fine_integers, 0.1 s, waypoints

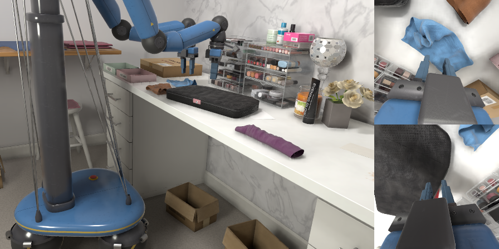R 543 -208 852, -2 3 -100, 67 74 1, 26. L 550 22 831, 4 -1 -100, -47 88 -3, 36. Base. Camera -372 -1405 1126, 52 79 -32, 84 -53 6
54279,-20841,85191,-11156,-29115,-301,2581,55014,2248,83084,-7492,30133,-336,3630,0,0,0

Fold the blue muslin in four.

54334,-21422,85251,-9378,-29894,-132,2581,56620,-748,82250,-4108,31031,-100,3630,-1,54,2
